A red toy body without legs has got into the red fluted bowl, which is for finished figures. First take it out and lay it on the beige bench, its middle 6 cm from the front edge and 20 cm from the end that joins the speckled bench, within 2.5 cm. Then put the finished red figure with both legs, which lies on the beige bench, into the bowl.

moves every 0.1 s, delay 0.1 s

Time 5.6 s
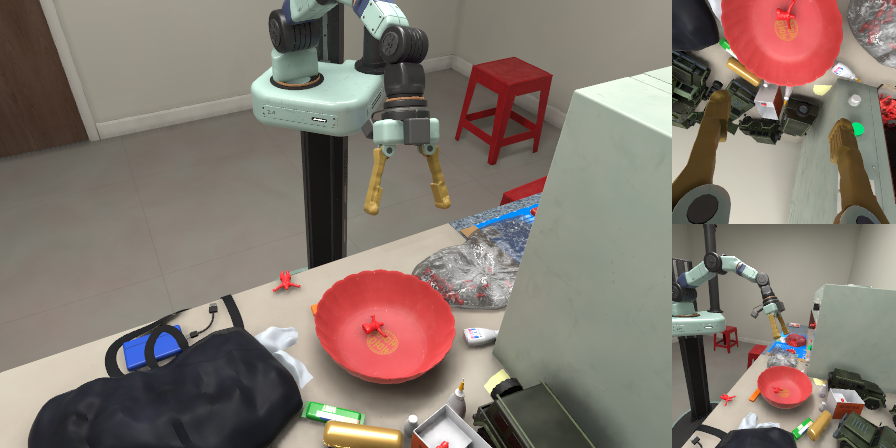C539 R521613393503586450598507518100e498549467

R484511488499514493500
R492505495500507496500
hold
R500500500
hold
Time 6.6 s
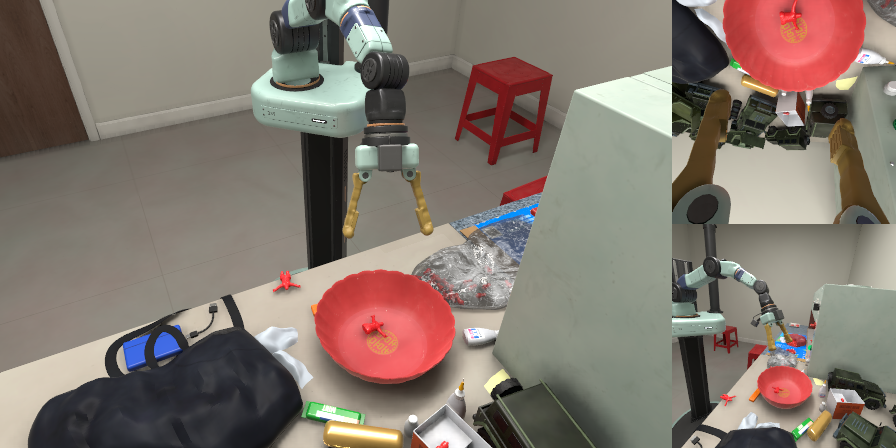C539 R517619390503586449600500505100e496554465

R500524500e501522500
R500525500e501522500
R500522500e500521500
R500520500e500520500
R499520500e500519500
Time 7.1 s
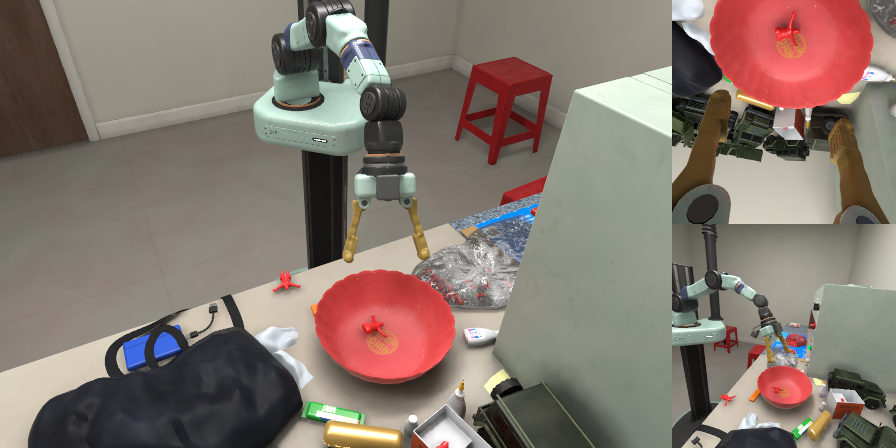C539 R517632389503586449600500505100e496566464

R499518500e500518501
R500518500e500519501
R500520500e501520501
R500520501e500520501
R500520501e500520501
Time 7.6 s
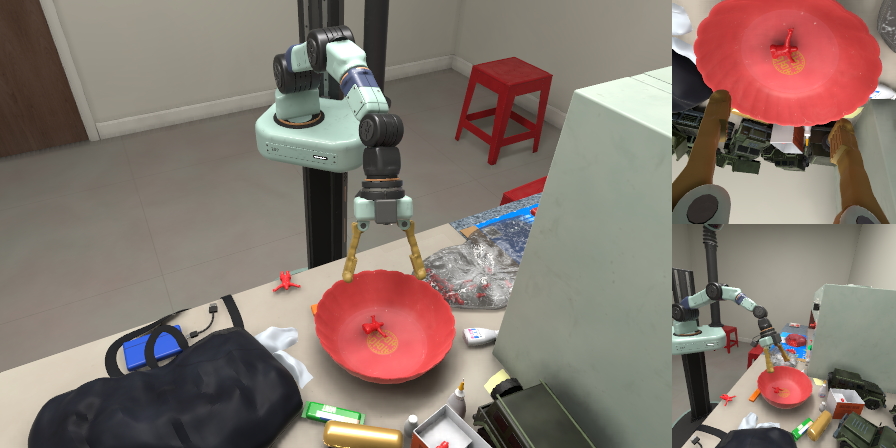C539 R517642390503586449600500505100e496574464

R500520500e500521500
R500518500e500520500
R500514500e500518501
R500508500e500512501
hold
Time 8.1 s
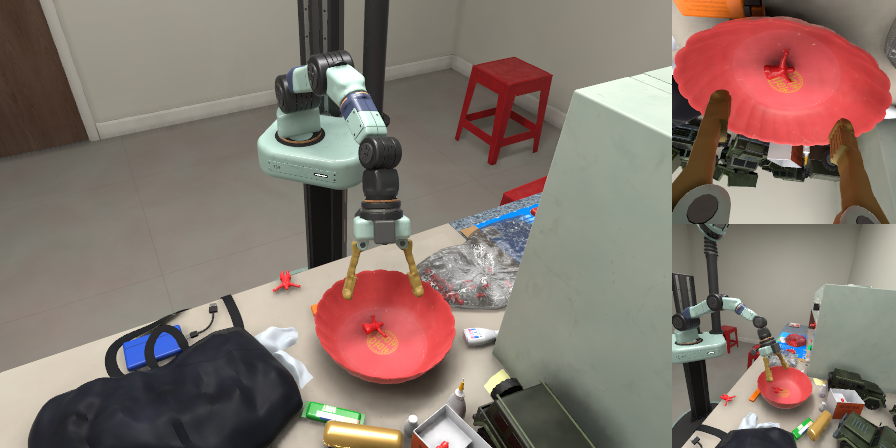C539 R517651390503586449600500505100e496585465

hold
hold
hold
R499511495500500500474
R500521489
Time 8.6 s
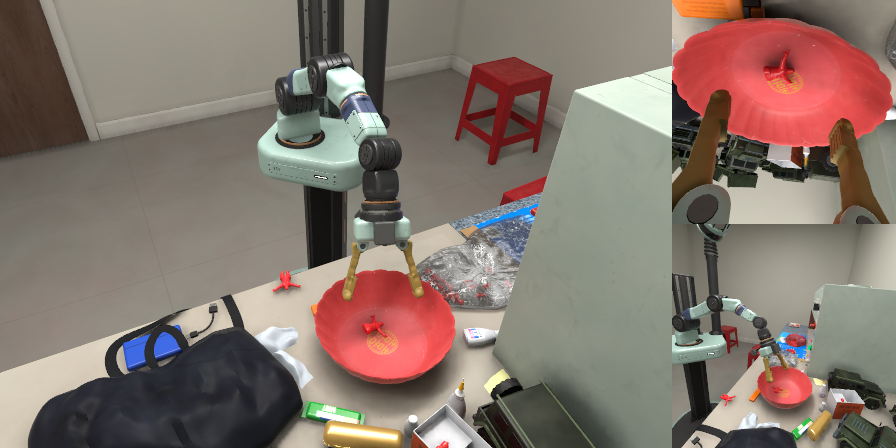C539 R517652389503586449600500505100e496586465

R500525487499501500500
R500525489
R500522493
R500518496
R500513498500499500500
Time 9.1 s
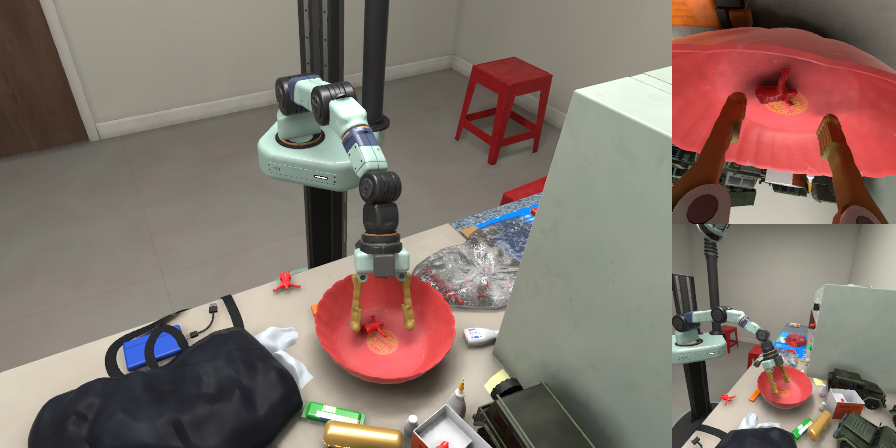C539 R517665384502586448600500504074e497599459

R500509499
R499504500501495500500
R499504500501491500500
R499504499501487500500
R498504500500485500500
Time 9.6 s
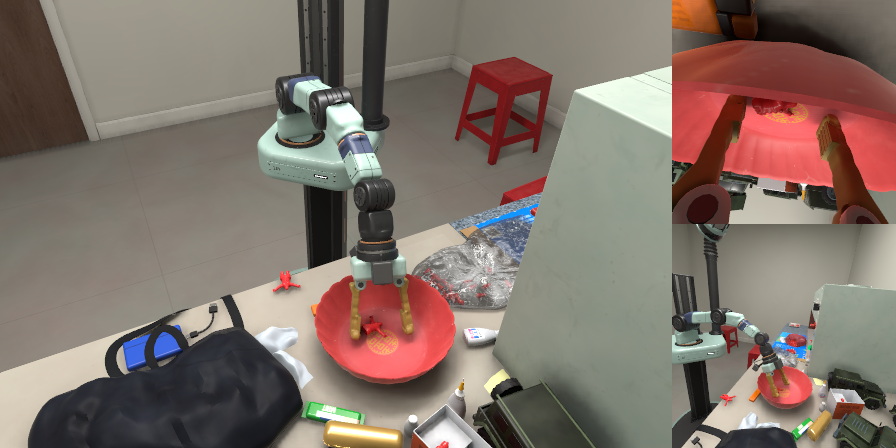C539 R517667384508586449599500516074e496599458

R498503500500484500500
R498503499501485501500
R499504499501487501500
R499502500501489501500
R498495501501495501500
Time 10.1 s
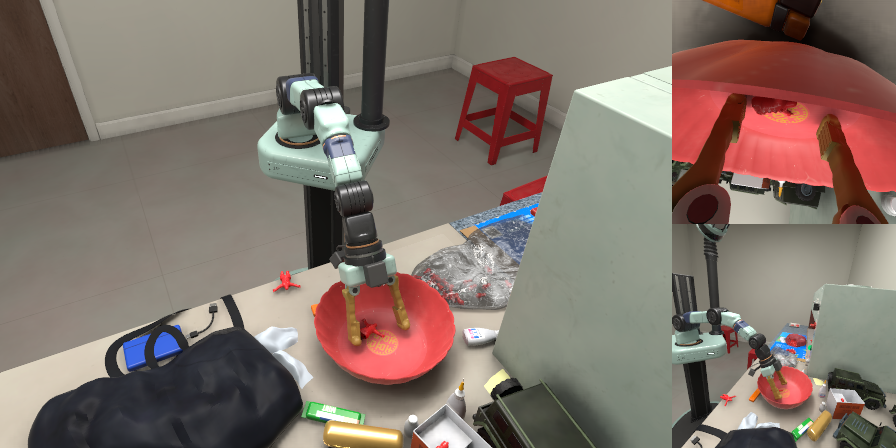C539 R516667384520586453592500540074e492599457

R498487501500502500490
R498484502499509500461
R497485502498514500500
R496488502498516500500
R496491502499516500500
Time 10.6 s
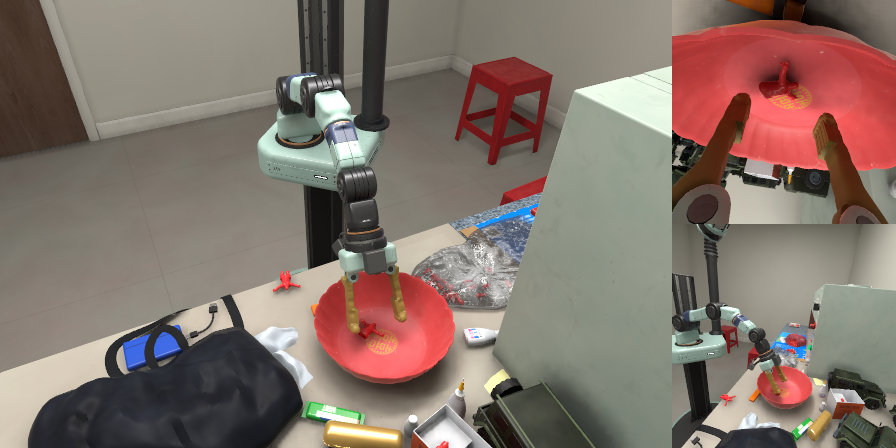C539 R515660384512585449597501524042e493592460

R496492503500516500500
R495492503500517500500
R494492503499519500500
R494492503498519499500
R495492503497517499500
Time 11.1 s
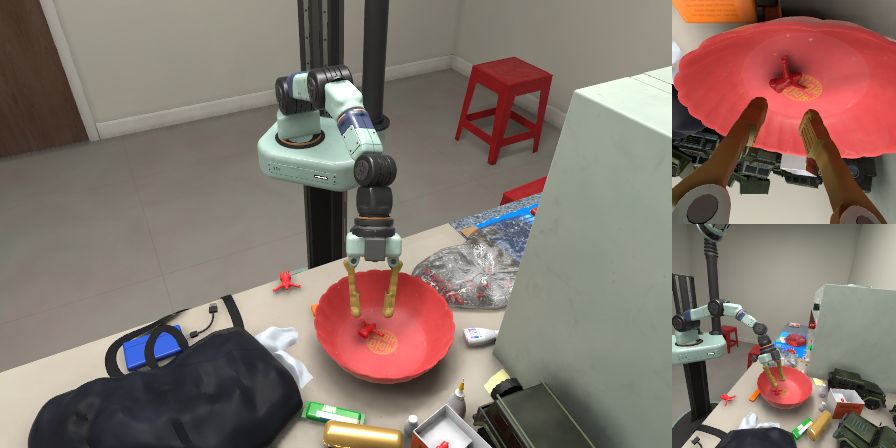C539 R512655386495584446600501491035e496590462

R496492503497516500500
R497492503498513500500
R497493502498509500500
R499495501499505500500
hold
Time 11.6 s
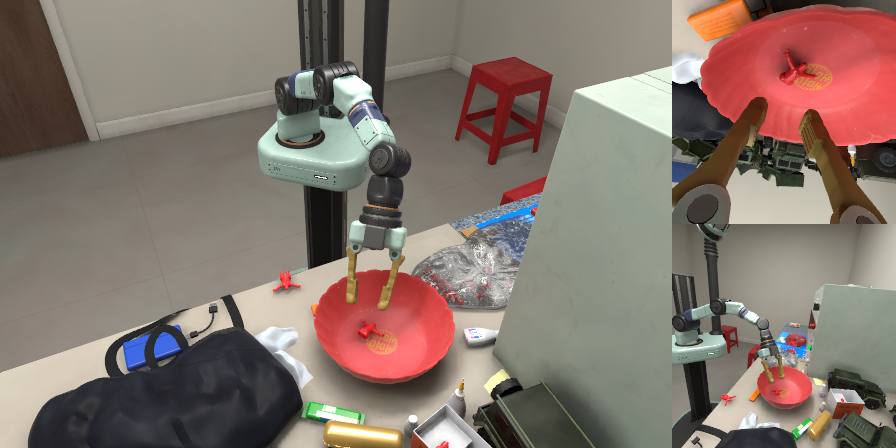C539 R511652387484582445596500472035e499590464

hold
hold
R497510495500501500500
R496520490500502500500
R496524489500502501500
R497523491499502501500
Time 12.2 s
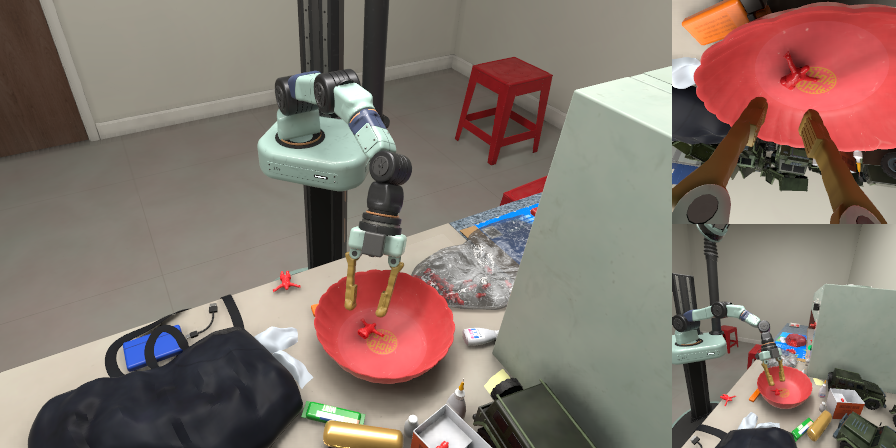C539 R510656385483582446595500469035e499594462

R498519494499501500500
R499516496
R499512498
R500508500
R500504500
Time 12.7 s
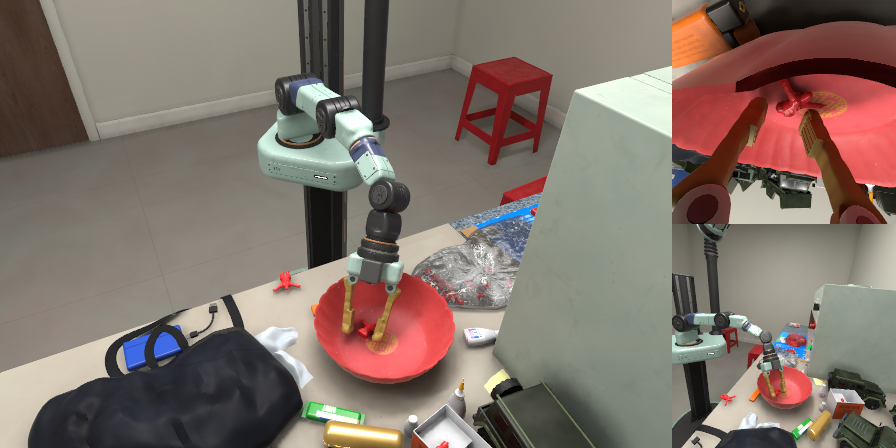C539 R509666382481582446595500468035e500604459

R500501500
hold
R500501500501500500490
R500501500501500500490
R500501500500500500490
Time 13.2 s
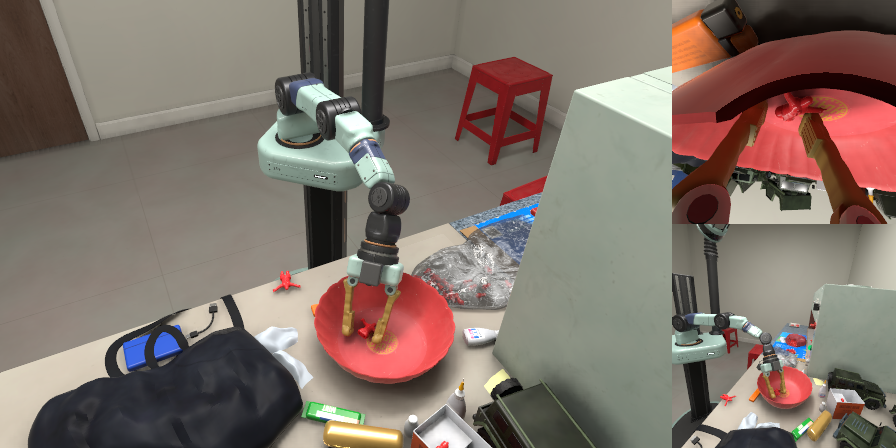C539 R509666382481582446595500468035e500605459

hold
hold
R499501500500500500492
hold
hold
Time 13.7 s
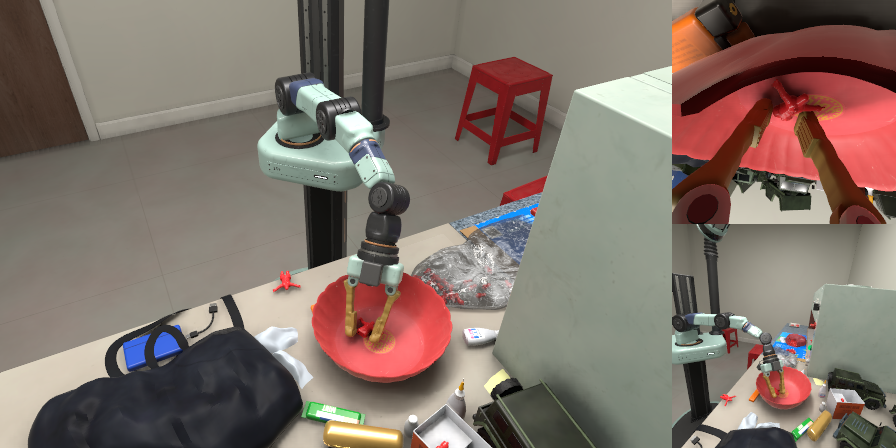C539 R509667382481582446595500468025e500604459

hold
hold
R500499500
R500493500
R500486499
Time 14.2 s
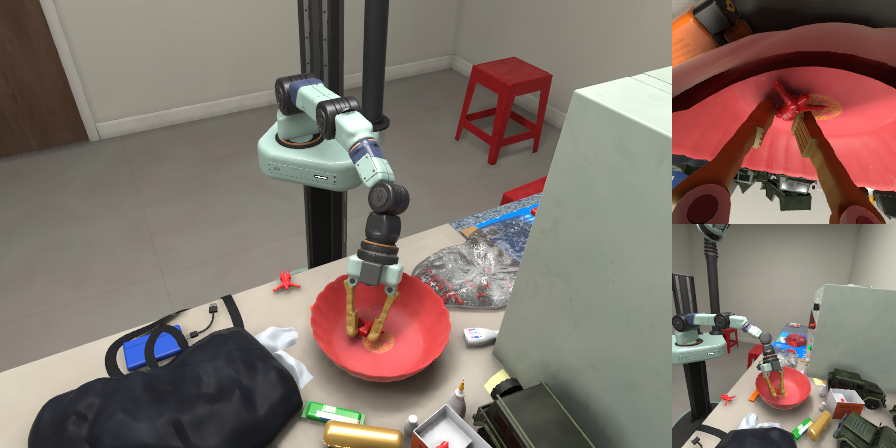C539 R509665382481582446595500468019e500603459

R500479500
R500475500499500500500
R500476500
R499481500499500500500
R499489500
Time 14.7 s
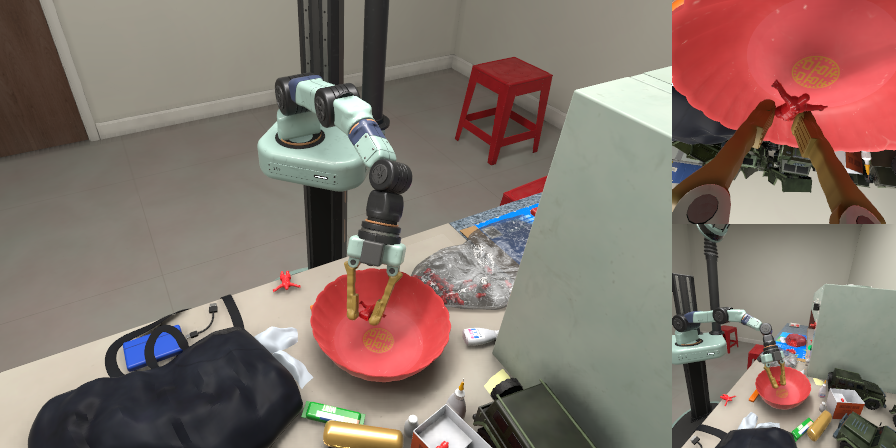C539 R509655382481581445595500468019e499598460

hold
hold
hold
R503494510500498501500
R507488521501495501500
R509487532502493502500
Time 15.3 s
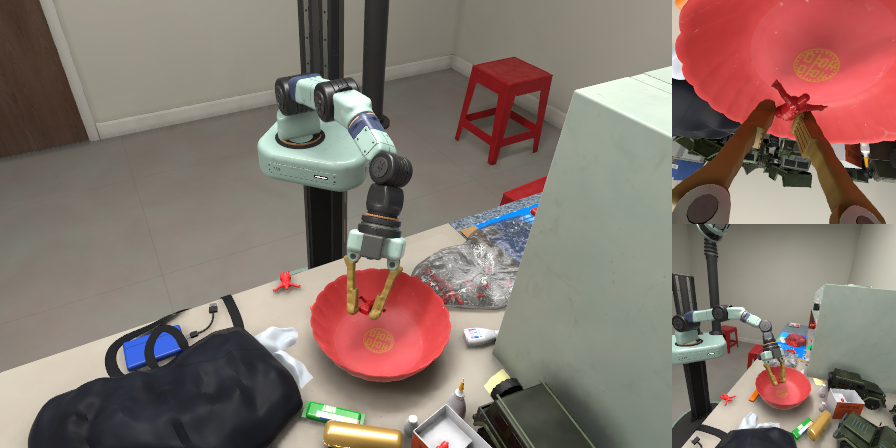C539 R510651385482581444595501470019e499590464

R511489538502492503500
R512492540502490503500
R512497539501488503500
R511503538501486501500
R511508538501485499500
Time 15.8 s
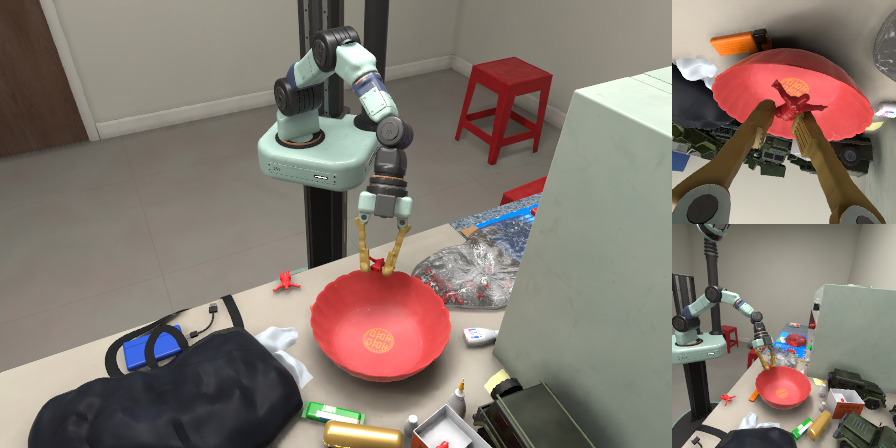C539 R516647404489581443599506489019e498574477

R511516535503485498500
R510524531505486498500
R507529523506489498500
R504530516506493498500
R502527510505496498500
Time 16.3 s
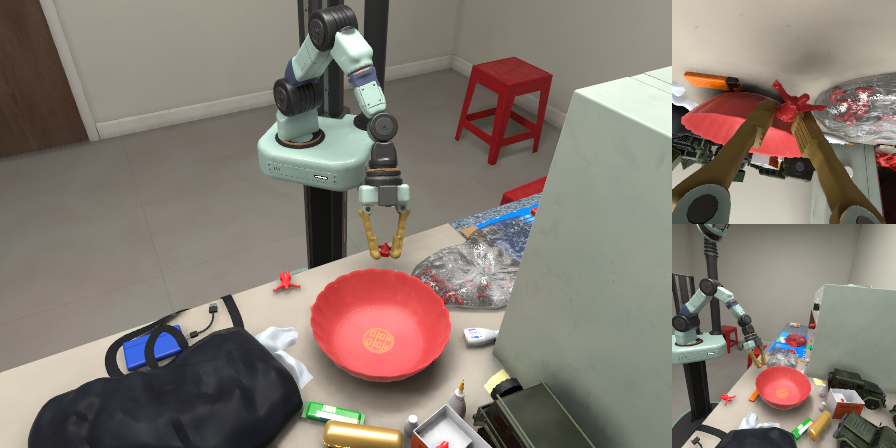C539 R521658420505585447599502513019e498572480

R501522505503498499500
R500516502502500500500
R500511501501500500516
R500506501
hold
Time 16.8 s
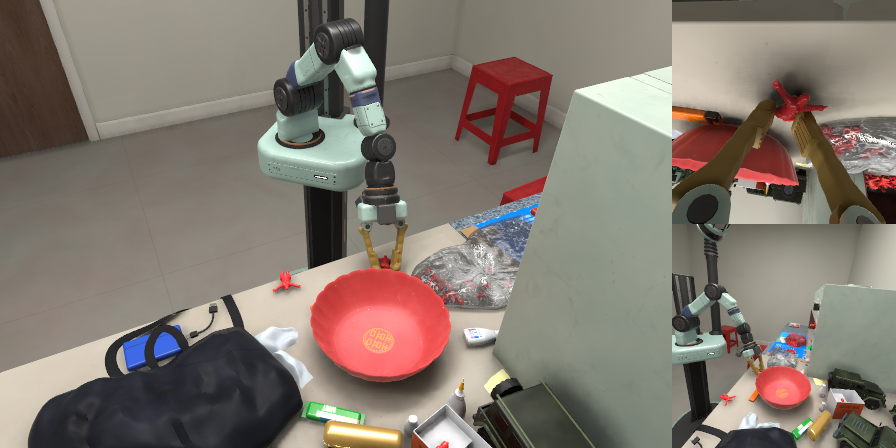C539 R522667422507587450599501515019e500575476

hold
hold
hold
hold
hold
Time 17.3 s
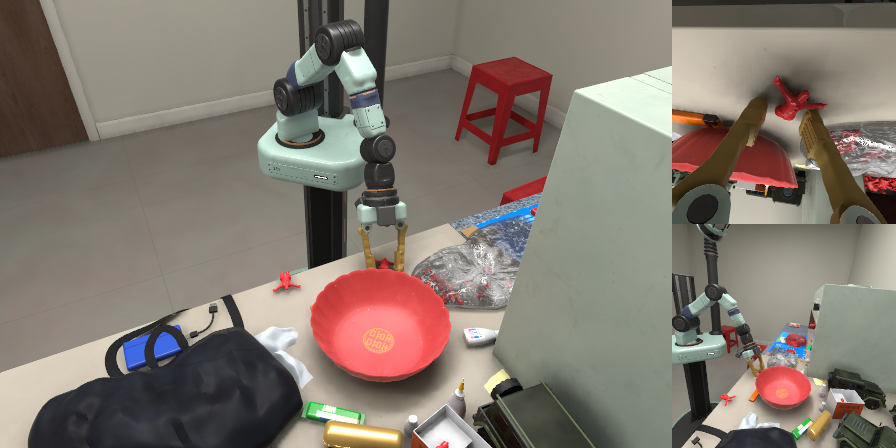C539 R522668422507587451599501515035e500576476

hold
R495490499498498500500
R488480499497496499500
R474478499
R461481497
R452486496500501501500
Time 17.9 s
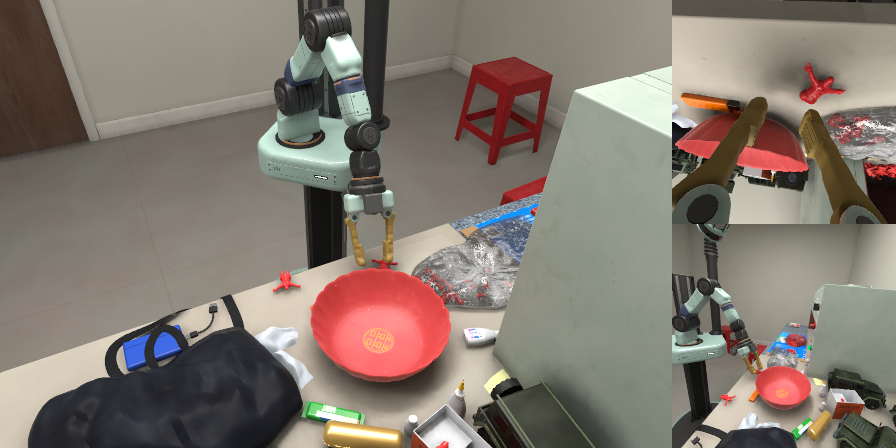C539 R514660422510585449598500519035e494570479

R449491496501502501500
R449494496501503501500
R449497496501503501500
R453500496500503501500
R459502497
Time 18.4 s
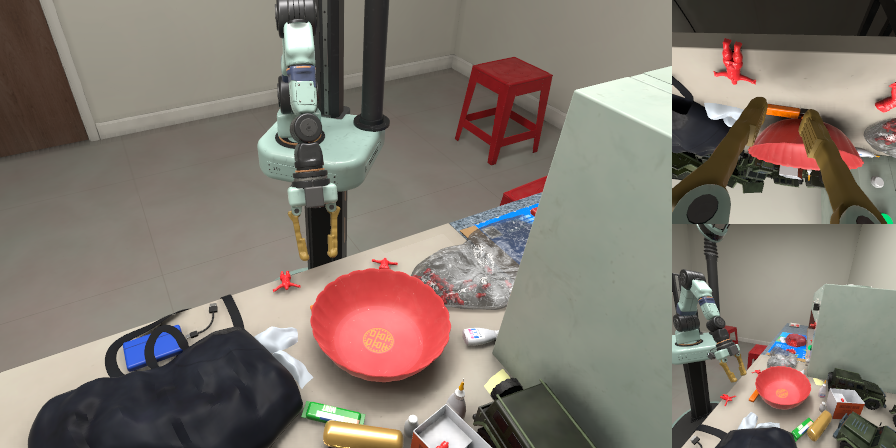C539 R485656420508586449599500516035e479566482

R466503498
R474503498500499500500
R485502499
hold
hold
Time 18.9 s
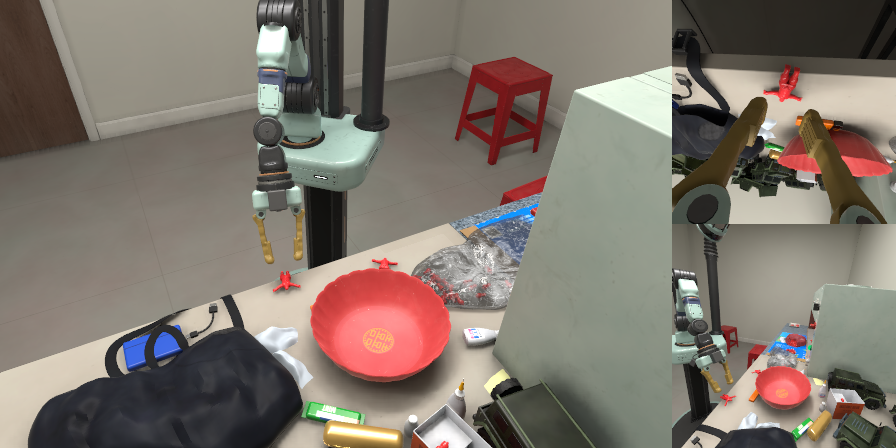C539 R474657419509586449599499516035e473566481

hold
R500508496501500501500
R500515492502499501500
R501518491503499501500
R501517493503500501500
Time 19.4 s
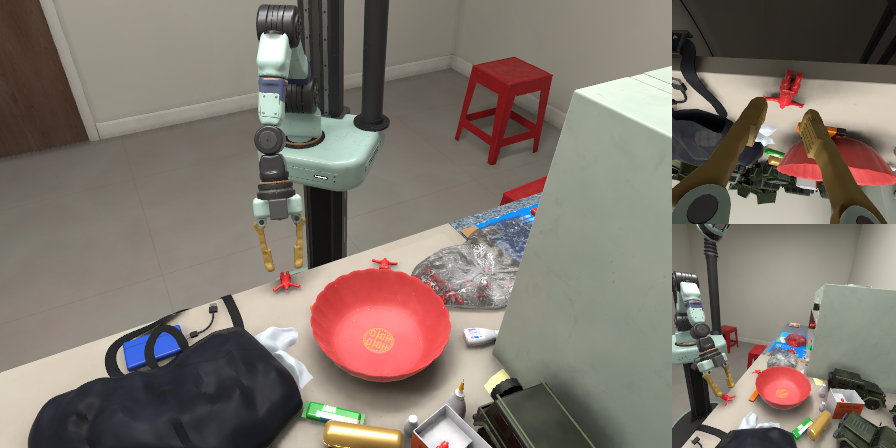C539 R474662416508587452599500517035e473570476

R501515496503500501500
R501512498503500500500
R500508499502500500500
R500505499
R500502500
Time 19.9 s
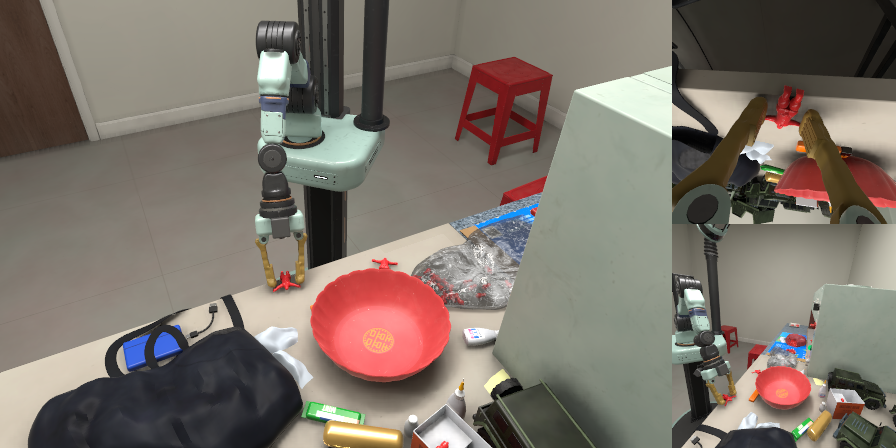C539 R474668415508589456599500517035e473574471

hold
hold
R500502500501500500490
R500502500501500500490
R500502500501500500490
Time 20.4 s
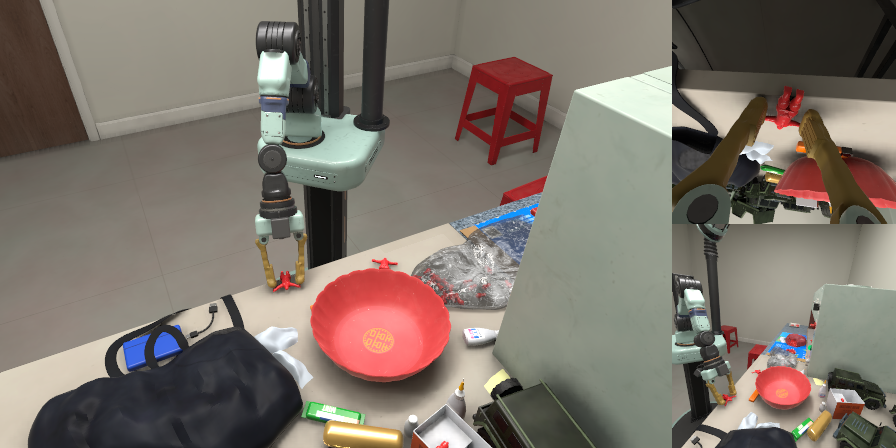C539 R474668415508589456599500517035e473574471

hold
R499502500500500500484
R500501499
hold
hold
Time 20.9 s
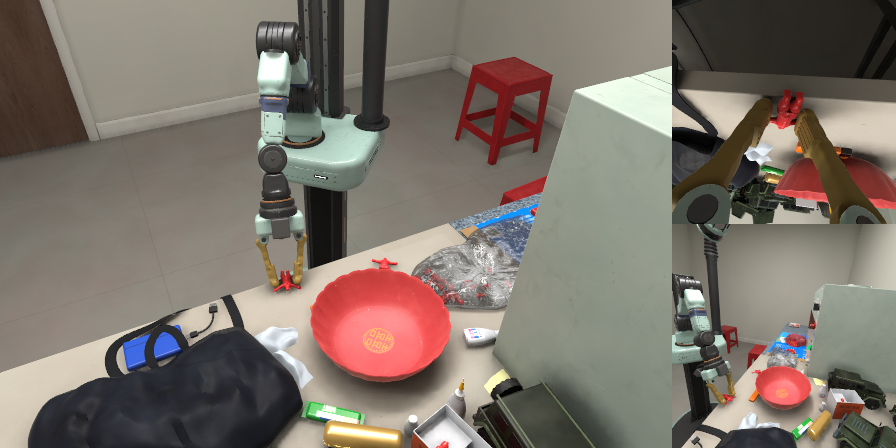C539 R474668415508589456599500517025e473574471

hold
hold
R500499500
R500492500499500500500
R500483500497500500500
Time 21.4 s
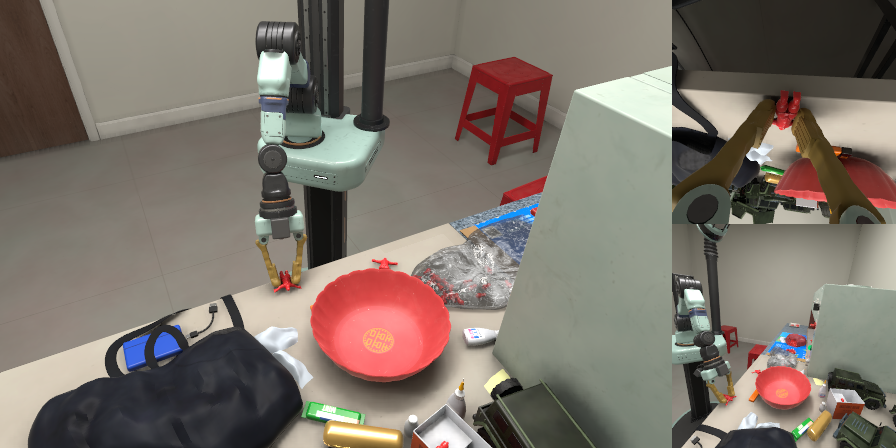C539 R474667415508589456599500517019e473574471

R500477500495500500500
R500477500495500499500
R500486500497500499500
hold
hold
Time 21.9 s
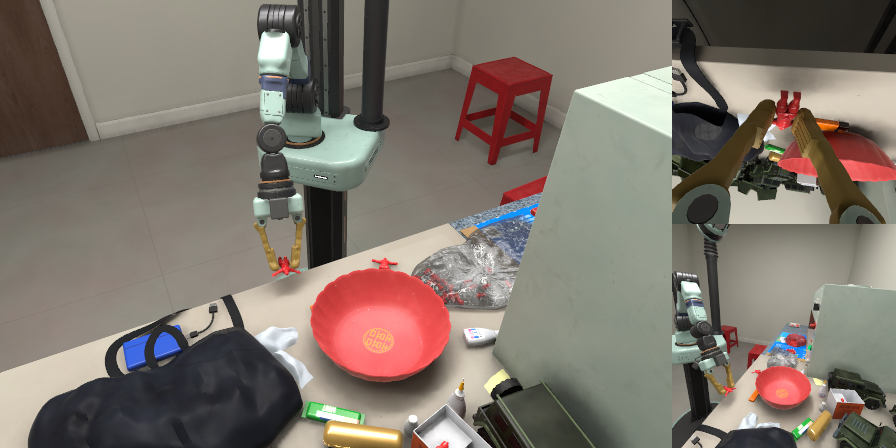C539 R474658415508586450599501517019e474568478

hold
R505489496497501493500
R513479491493501487500
R523475483490500490500
R533477475489499496500
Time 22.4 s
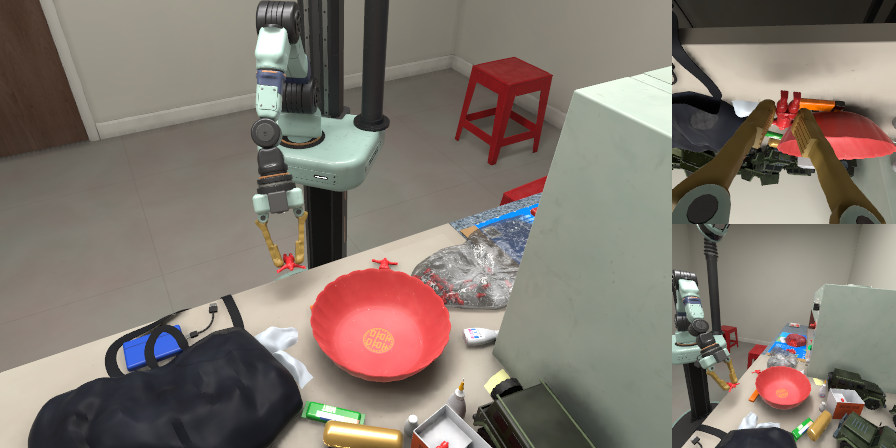C539 R478653413517581444598491516019e473567479

R540482470490499505500
R543488469493500513500
R544495469496502515500
R543502469498504513500
R538512473502505506500
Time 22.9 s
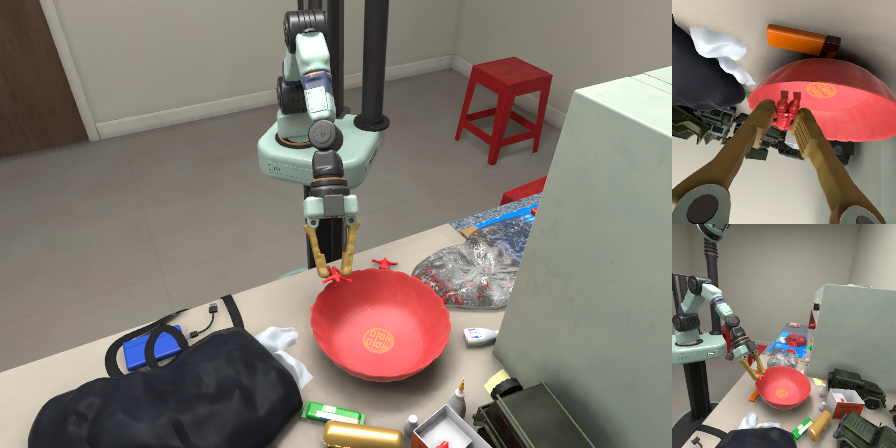C539 R500647397503575434598509515019e485570476

R531521477504506499500
R522526482507506496500
R515529488510506496500
R508528494512503495500
R504524497512498494500
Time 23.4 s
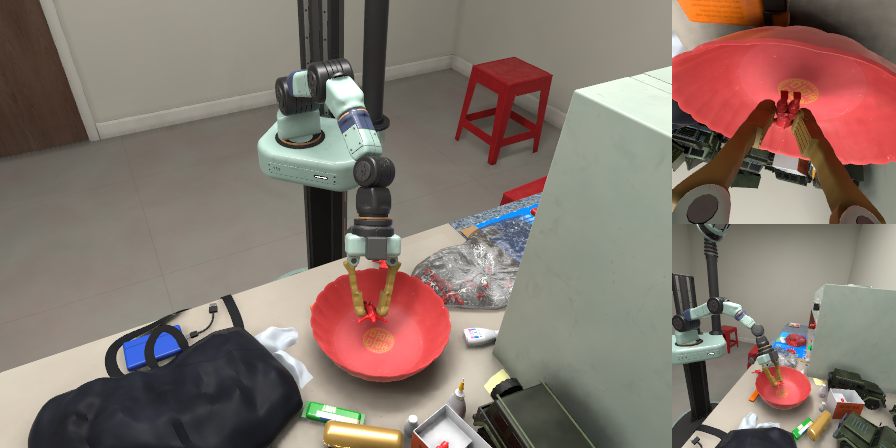C539 R513659387498584445600506505019e496588463

R503517499509491496500
R502512500505487499516
R501506501502487500500
R500502501500490500500
R500500500
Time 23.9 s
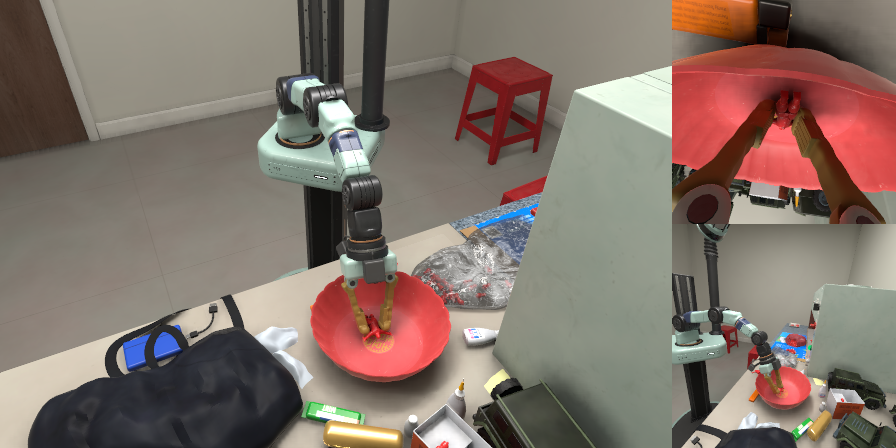C539 R514666386510589456597500523019e494598458

hold
hold
hold
hold
R500491501
R500481502
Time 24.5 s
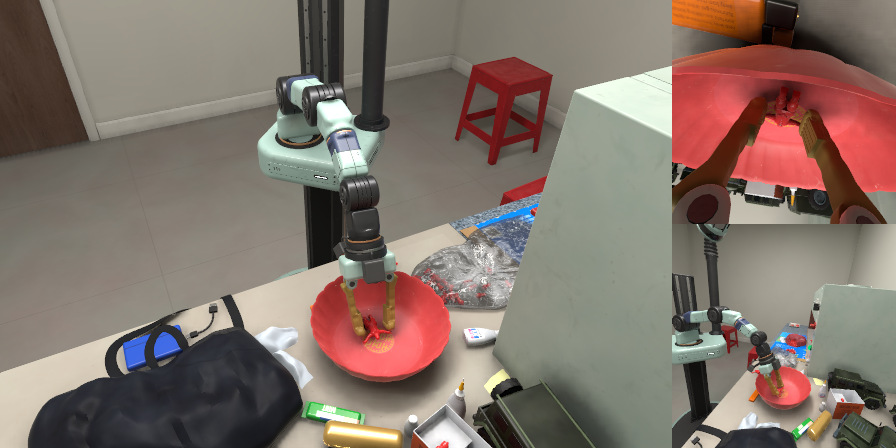C539 R514666386511589456597500525035e493597458

R499471505
R498465508
R497461510
R496461511501499500540
R496465511501499500540
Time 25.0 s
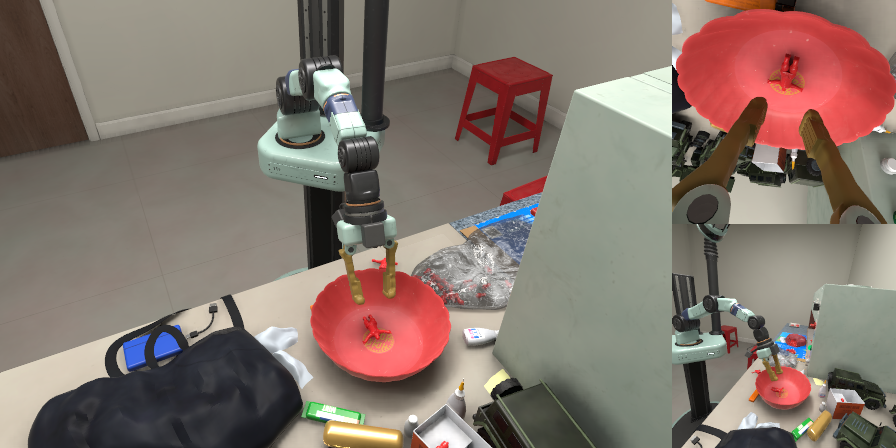C539 R513646390512589456597500526035e491584464

R497470509500500500540
R498475506499501500540
R499480504499500500540
R500489501500500500540
R500496500500500500525
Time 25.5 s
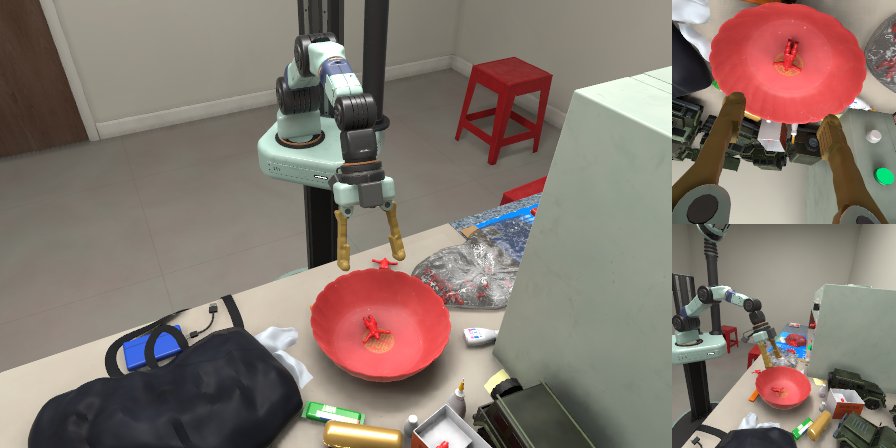C539 R512634393511589455597500526075e490578468

R500500500
hold
hold
hold
hold
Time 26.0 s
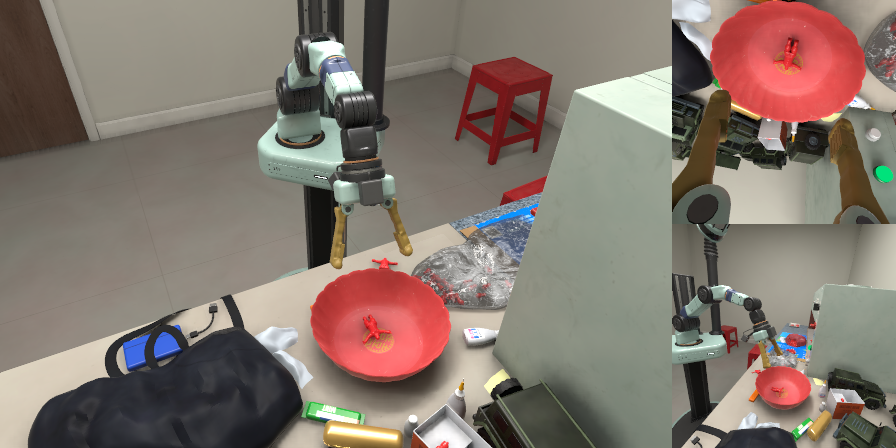C539 R512634393511589455597501526100e490578469

hold
hold
hold
hold
hold
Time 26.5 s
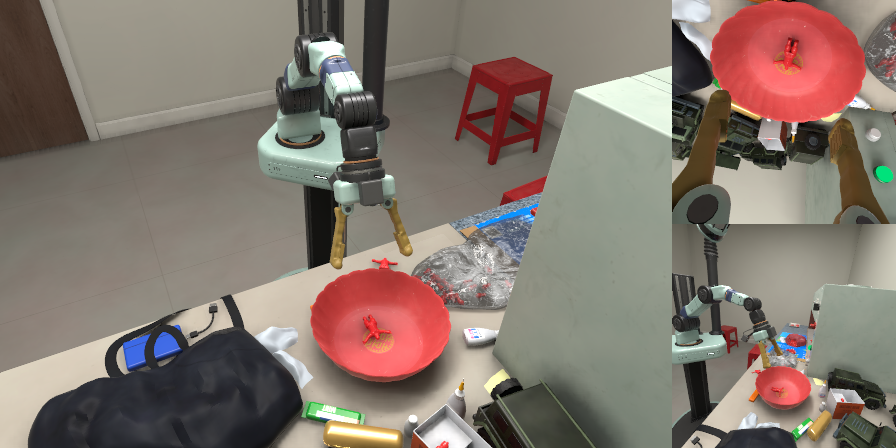C539 R512634393511589455597501526100e490578469

done
